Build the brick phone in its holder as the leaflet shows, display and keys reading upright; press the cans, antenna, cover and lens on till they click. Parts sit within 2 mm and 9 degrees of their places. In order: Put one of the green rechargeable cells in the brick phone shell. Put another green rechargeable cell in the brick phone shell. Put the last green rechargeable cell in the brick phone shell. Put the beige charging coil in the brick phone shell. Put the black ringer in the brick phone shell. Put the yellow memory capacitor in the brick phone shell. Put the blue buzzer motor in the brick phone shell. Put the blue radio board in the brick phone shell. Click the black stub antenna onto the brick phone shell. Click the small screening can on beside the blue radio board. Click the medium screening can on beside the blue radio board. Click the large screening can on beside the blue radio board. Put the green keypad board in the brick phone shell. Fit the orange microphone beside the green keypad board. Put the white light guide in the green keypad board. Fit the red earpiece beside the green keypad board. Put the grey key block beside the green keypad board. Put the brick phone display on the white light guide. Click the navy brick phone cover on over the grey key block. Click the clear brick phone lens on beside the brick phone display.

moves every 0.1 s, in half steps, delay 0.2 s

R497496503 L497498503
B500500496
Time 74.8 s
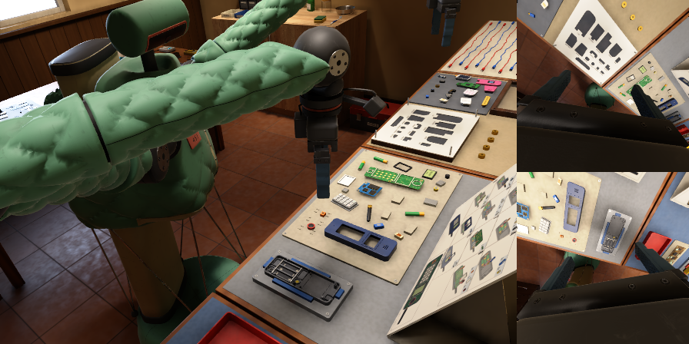C534 R517607402500600500487500401110e404558346 L619592537500600500487500401110e536557631

B500500485
R497498500 B500500470
B500500456
B500500445
B500500438
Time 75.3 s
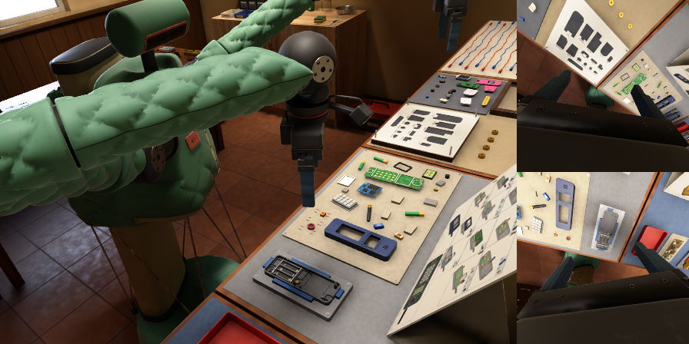C534 R509607395500600500480500402110e395558346 L619592523500600500480500402110e541557625

B500500432
B500500428
B500500431
B500500436
B500500443
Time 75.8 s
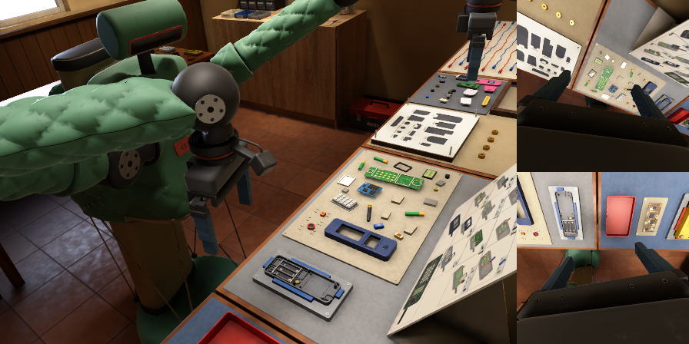C534 R472607372500600500457500410110e351558352 L611592469500600500457500410110e560557588

B500500455
B500500471
B500500485
hold
hold
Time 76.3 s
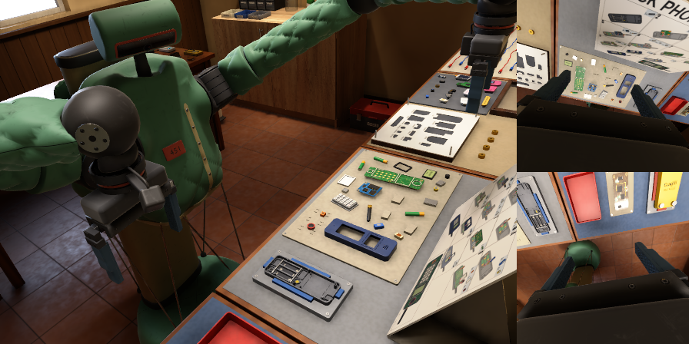C534 R445607362500600500442500418110e319558365 L598592434500600500442500418110e569557556

hold
hold
L479508511500482500460
L463526520500460500460
L457552523500442500460
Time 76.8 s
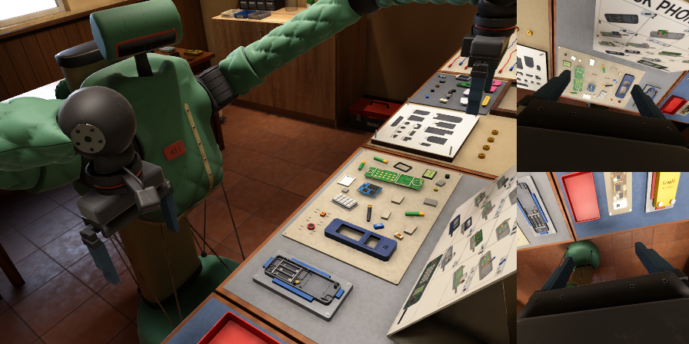C534 R445607362500600500442500418110e318558365 L596593434500600500447500415110e569557557

L459578522500428500460e504506520
L465590517500424500469e503506514
L468594514500420500500e506510508
L472596513499420501500e507514504
L477594514497422500500e507514498
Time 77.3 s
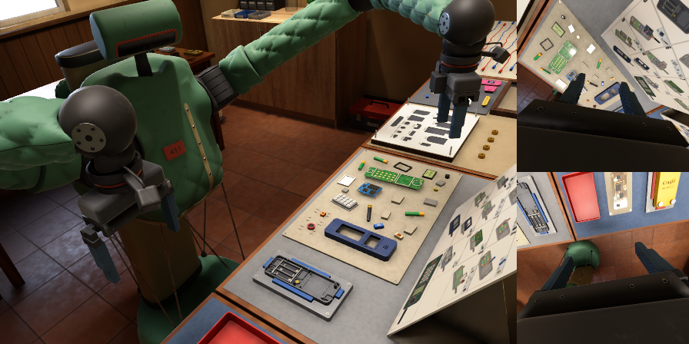C534 R445607362500600500442500418110e318558365 L587612439500600501503501400054e569557564

L479596514499422499500e507514493
L481600512500420500500e508514485
L481598509499420501500e508516480
L483594509500422500500e507516477
L488584508500430500500e507514474
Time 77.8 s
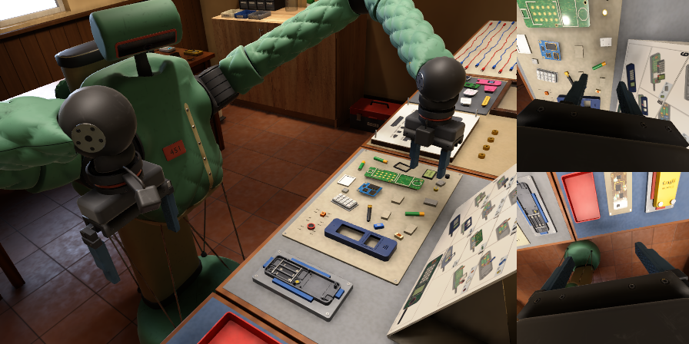C534 R445607362500600500442500418110e318558365 L580642442500600500576500435054e570560566

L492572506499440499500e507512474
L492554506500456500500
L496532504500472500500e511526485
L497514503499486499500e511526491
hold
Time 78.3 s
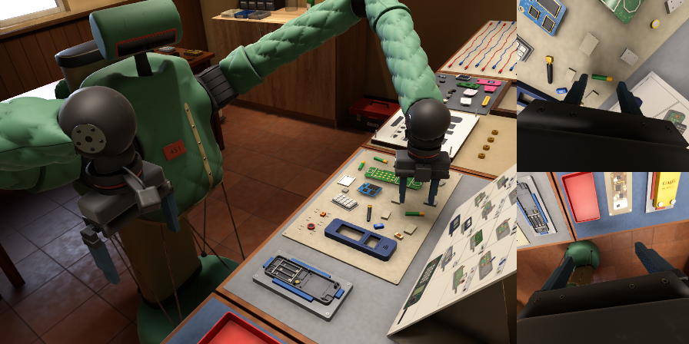C534 R445607362500600500442500418110e318558365 L578660443500600500597500478054e571561562

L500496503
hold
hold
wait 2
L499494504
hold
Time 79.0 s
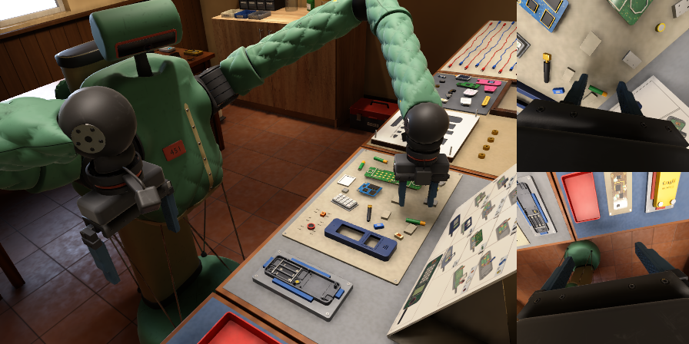C534 R445607362500600500442500418110e318558365 L578661443501600500598499481054e572564563

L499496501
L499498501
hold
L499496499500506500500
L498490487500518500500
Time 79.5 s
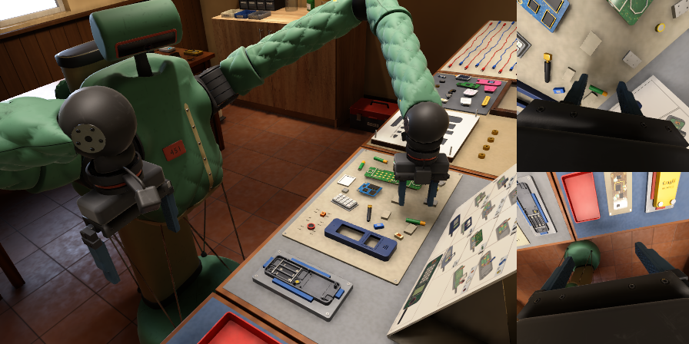C534 R445607362500600500442500418110e318558365 L578661443501600500598499481054e572563563

L495490476499526501500
L494496471499530501500
L496504475500530500500
L496506483500522500500
L498502493500512500500
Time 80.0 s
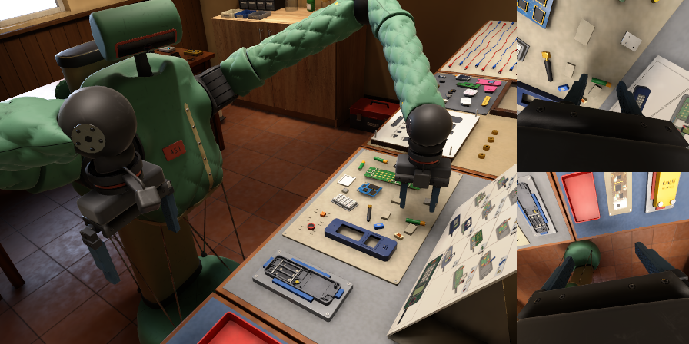C534 R445607362500600500442500418110e318558365 L577660437500600500592500461054e573566559

hold
hold
hold
L499498501
hold
hold
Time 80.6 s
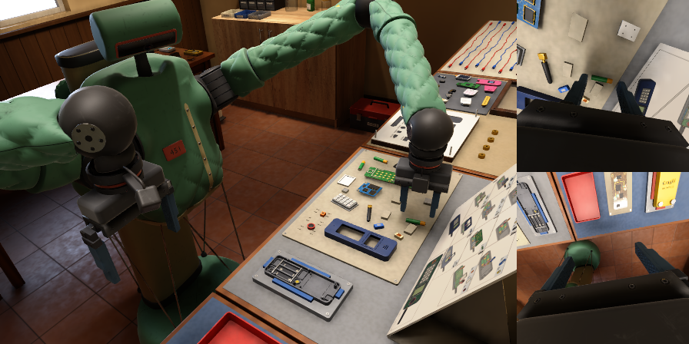C534 R445607362500600500442500418110e318558365 L577661435500600500589500454054e574567556

L497498503
hold
L500498503
hold
hold
L500514503e502508483
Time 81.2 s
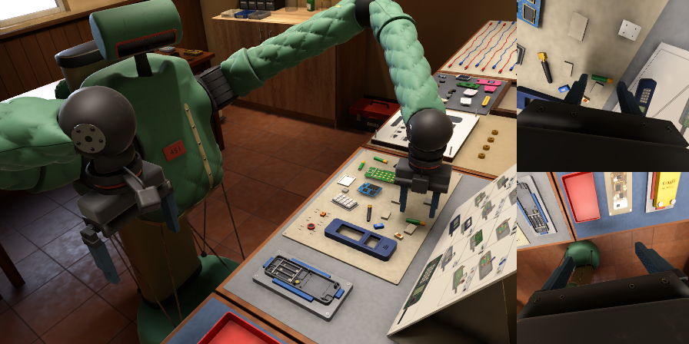C534 R445607362500600500442500418110e318558365 L576661435500600500589500454054e574567556

L500530503
L500528503500502500500
L500518503
hold
hold
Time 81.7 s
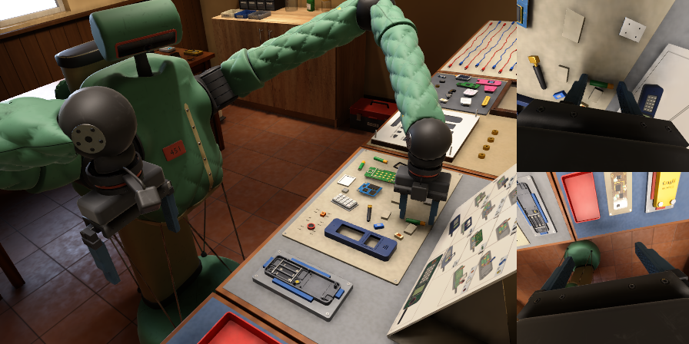C534 R445607362500600500442500418110e318558365 L577667435500600500588500453054e574569555

hold
hold
L500498503499500499487
hold
L500498503500500500500
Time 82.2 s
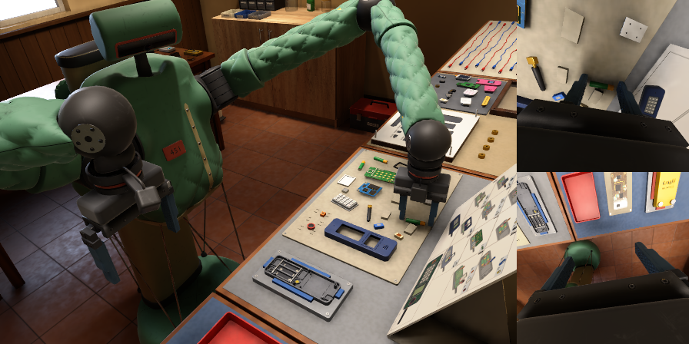C534 R445607362500600500442500418110e318558365 L577668435500600500588500453054e574569555

hold
L499496501
L499490501500500500496
L500482503
L500474503
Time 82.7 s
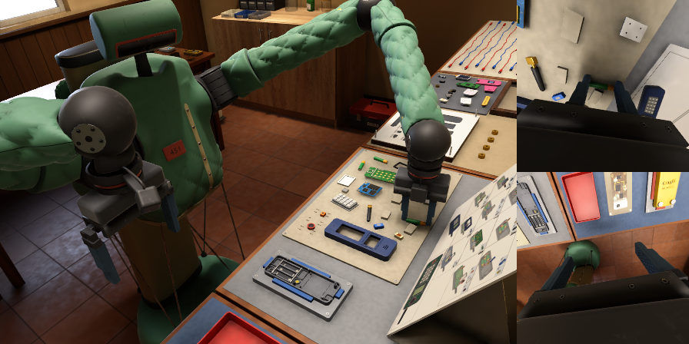C534 R445607362500600500442500418110e318558365 L577667435500600500588500453044e574570555

L494466500
L474466493
L450470481500504500500e490484466
L421474465500506500500e486480450
L399476457500506500500e483480439
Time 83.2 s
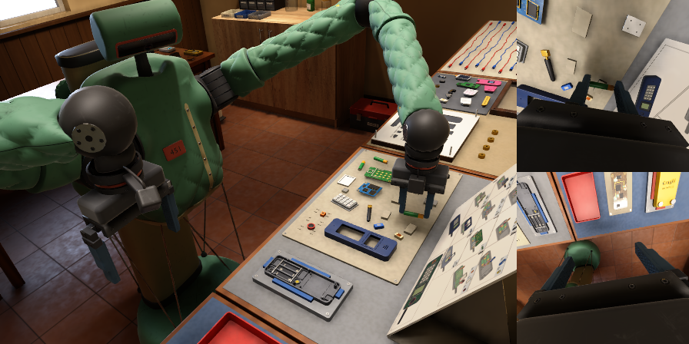C534 R445607362500600500442500418110e318558365 L573660434500600500588500453044e573567556

L389482453500508500500e481482432
L389486453499508501500e480486427
L389490453499506501500e477488422
L389492453500506500500e474492419
L389496453500508500500e472494415
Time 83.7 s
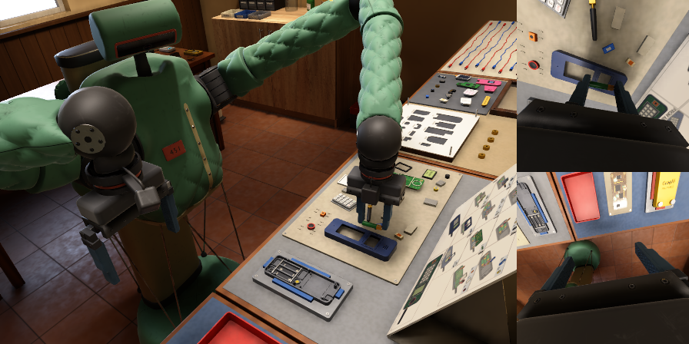C534 R445607362500600500442500418110e318558365 L544656421500600500585500447044e567559541

L386498453499508501500e469496412
L389500453499508501500e466500412
L389504453499508501500e463504410
L402508459500506500500
L419508467500504500500
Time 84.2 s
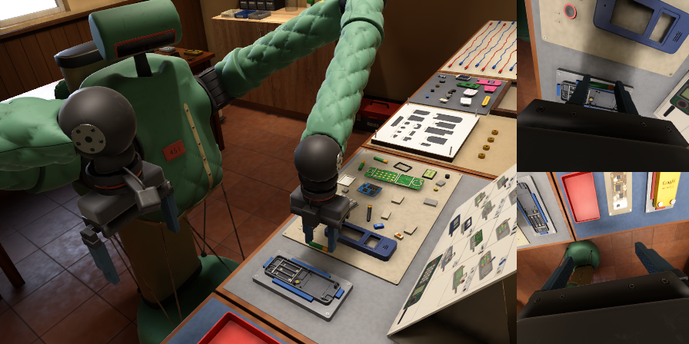C534 R445607362500600500442500418110e319558366 L513656408500600500581500441044e558555520

L441510476499504501500
L464510486
L483506495
L494500500
hold
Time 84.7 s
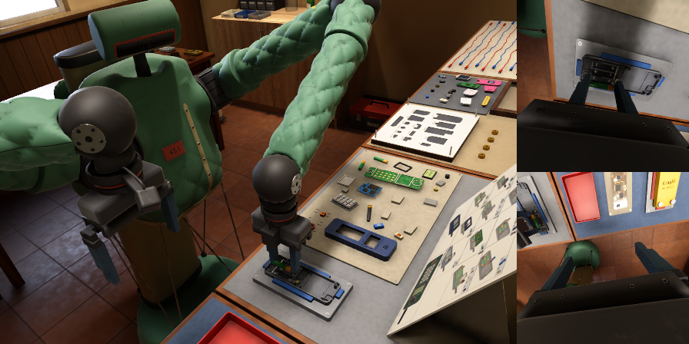C534 R445607362500600500442500418110e319557366 L496659400500600500579500438044e550556504

hold
L500496503
hold
L502496504
L502494504
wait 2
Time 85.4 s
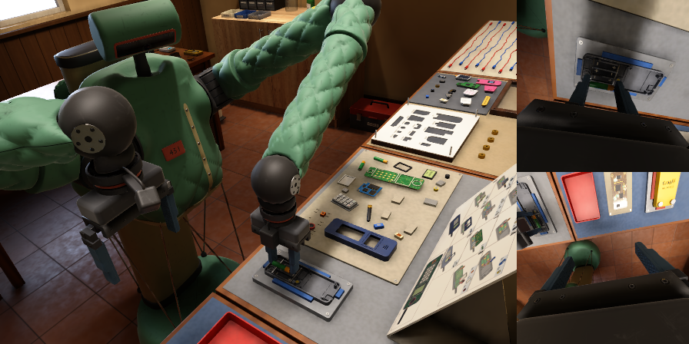C534 R445607362500600500442500418110e319557366 L496659400500600500579500438044e550555504

hold
L500508503
L500518503
L499518501
L497514503
L499512504e497510486
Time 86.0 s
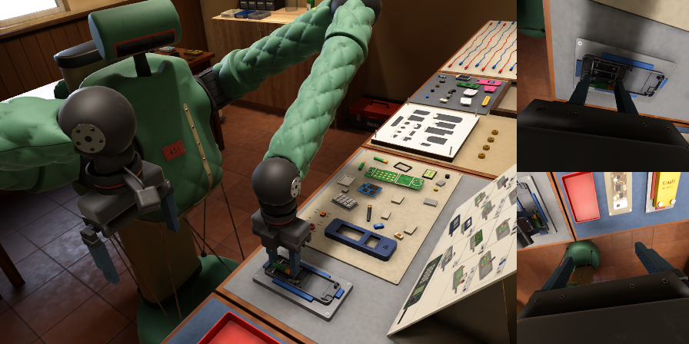C534 R445607362500600500442500418110e319557366 L496662400500600500579500438044e551557503

L500510503
hold
hold
hold
L500498503500500500510
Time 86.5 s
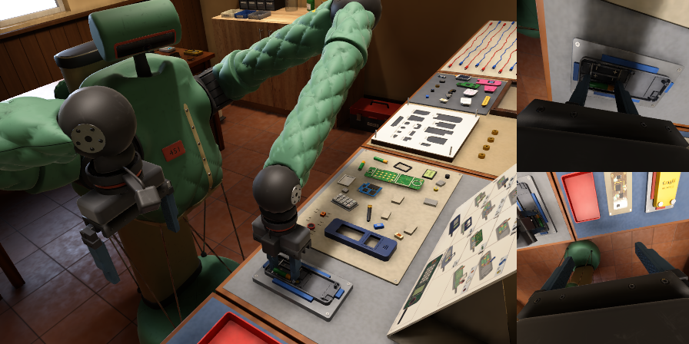C534 R445607362500600500442500418110e319557366 L496665400500600500579500438044e550557503

L500498503500500500504
hold
hold
L497496503
L497490503
L499482501
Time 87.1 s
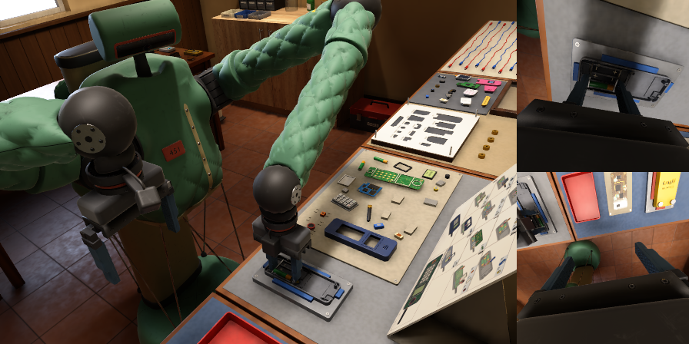C534 R445607362500600500442500418110e319557366 L496665400500600500579500438048e550557503

L500472503
L509470517500506500506
L523474540500516500500
L540478566500526500500
L554480592500536500500e548508587
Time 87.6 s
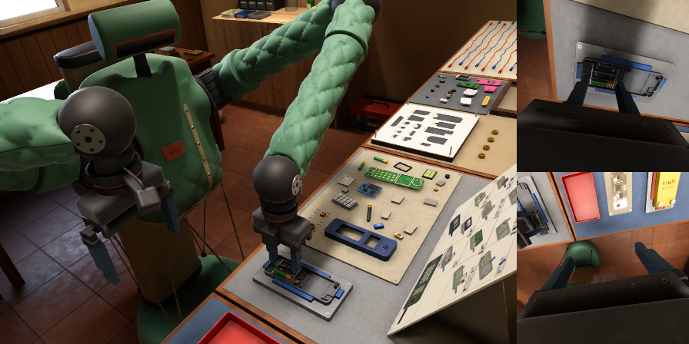C534 R445607362500600500442500418110e319557366 L497659402500600500576500435054e551556505

L562482605500540500500e550510602
L563486606500542500500e547518605
L563490609500542500500e546526613
L564492607500542500500e541528616
L566494609501544499500e535532619
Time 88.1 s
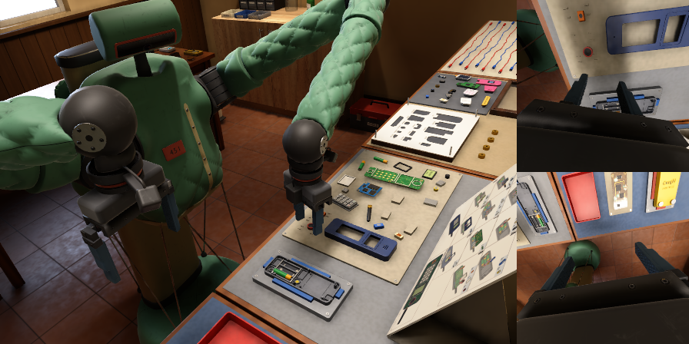C534 R445607362500600500442500418110e319557366 L513655428500600499549500413054e564557533

L565496610501542499500e528536618
L566498612503542500500e523540624
L567500610501542501500e516542625
L566502609500542500500e507544626
L563502606501542499500e501546623
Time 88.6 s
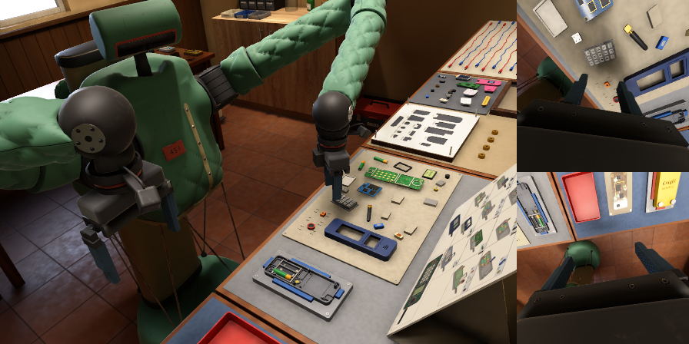C534 R445607362500600500442500418110e319558365 L534655461500600500506500400054e574567577

L566506609501544499500e493550623
L566508609501544499500e486552622
L561510602501540499500e483552611
L552514588501534499500e482548591
L541516567500526500500e483540566
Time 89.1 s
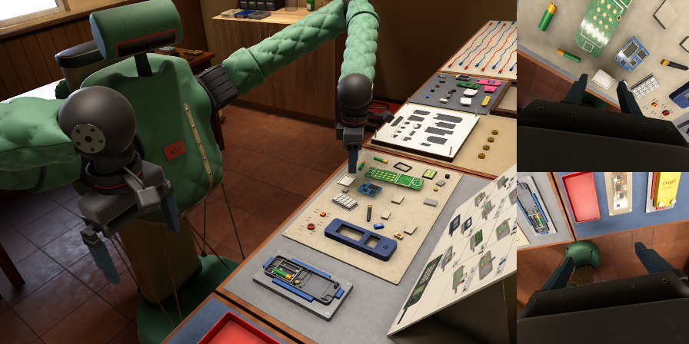C534 R445607362500600500442500418110e318558365 L552657489500600499466499406054e571581612

L528516547501520501500
L514510526501512499500
hold
L499498501
hold
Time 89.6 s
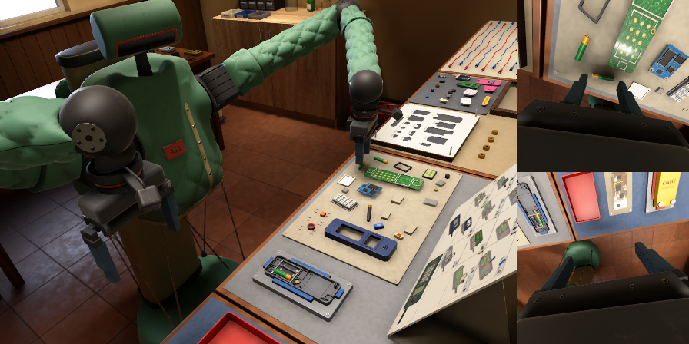C534 R445607362500600500442500418110e319558365 L559661500500600500451500413054e568588625

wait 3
L500498500
hold
hold
L499498501
hold
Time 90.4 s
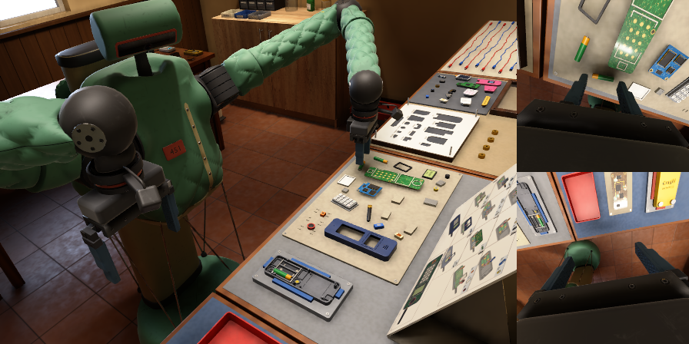C534 R445607362500600500442500418110e319558365 L559661500501600500451500413054e568587625

L499500501
L499516501500498500500
L499530501
L499528501
L499518501
L497508503
hold
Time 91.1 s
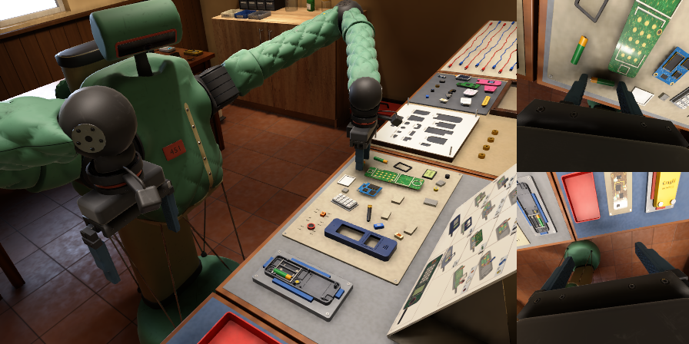C534 R445607362500600500442500418110e319558365 L559667500500600500452500412054e569590623

hold
hold
L501498501500500500487
hold
hold
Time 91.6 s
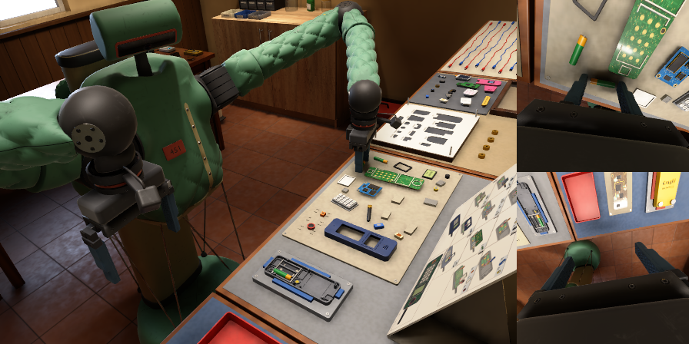C534 R445607362500600500442500418110e319558365 L559667500501600500452500412054e569590624

hold
L497496503
L497490503500500500496
L499484501
L499474501e498484496
L497466497500498500500
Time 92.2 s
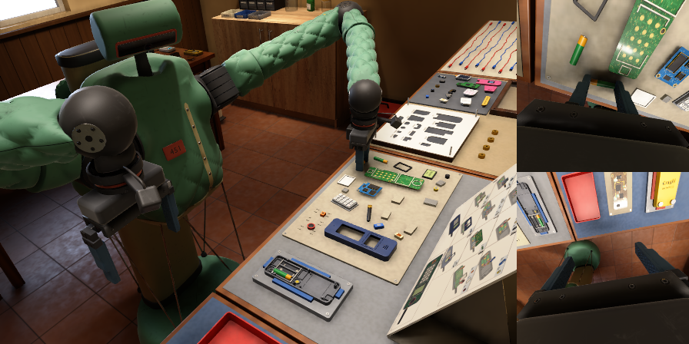C534 R445607362500600500442500418110e319558365 L559667500500600500452500412044e569590624

L485468478500490500500
L471474455500480500500
L454476426500468500500e525456407
L440478405500460500500e527446381
L436482398500460500500e524448373
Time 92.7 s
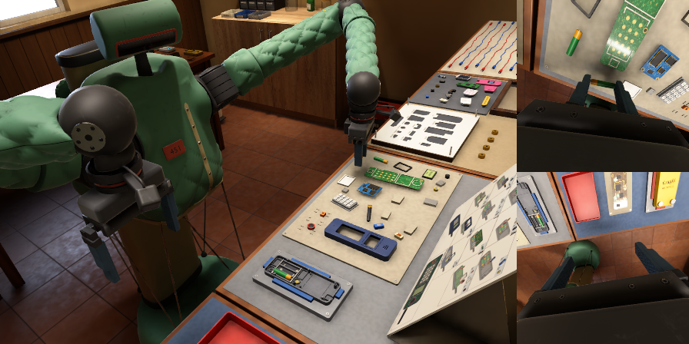C534 R445606362500600500442500418110e319558365 L554659492500600500462500407044e571581612

L434486397497458500500e515452368
L434488400497458500500e508456364
L436490401497458500500e504464365
L436492398499458501500e496466361
L437494400499458501500e488470365
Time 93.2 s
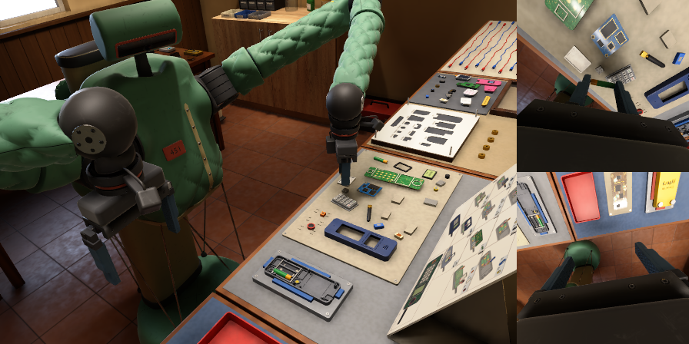C534 R445607362500600500442500418110e319558365 L536656464501600501502501400044e574567576

L437496400499458499500e481476364
L437498400499458499500e475480367
L436500398497458500500e470482370
L437500400497458500500e464486373
L436502398500458500500e457490372
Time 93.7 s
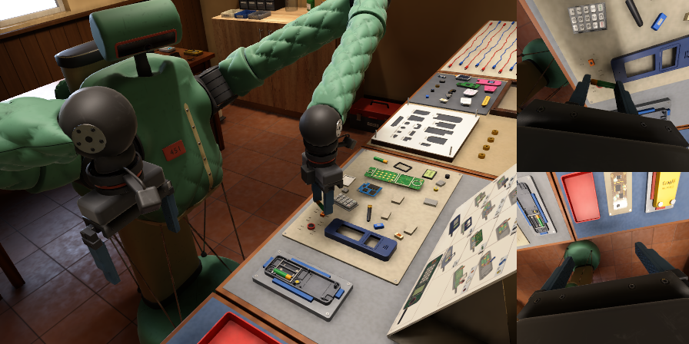C534 R445607362500600500442500418110e319558365 L518655435501600501541501409044e567558540

L436504401500460500500e453496376
L444506413497464500500e455500394
L453508427497468500500
L468510449497476500500
L480508468499484499500
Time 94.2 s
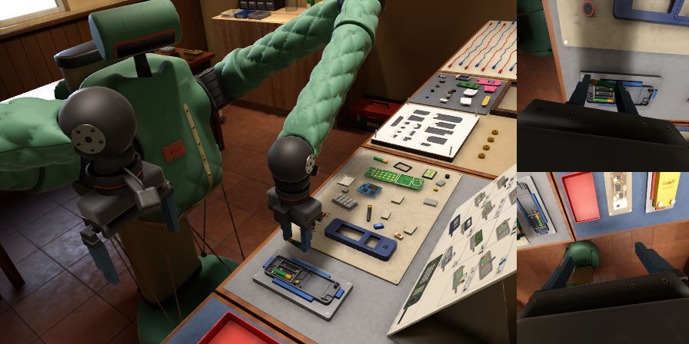C534 R445607362500600500442500418110e319557366 L502657410500600501570501429044e556555515

L491504486
hold
hold
hold
hold
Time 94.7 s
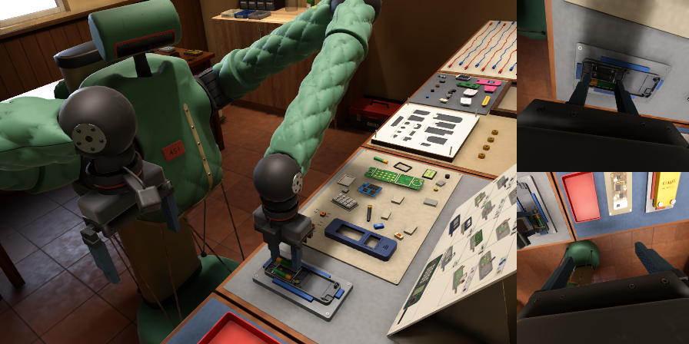C534 R445607362500600500442500418110e319557366 L497659402501600501578500438044e551555506

hold
L499496504
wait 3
L500508503499500501500
L500518503497500503500
L500520503
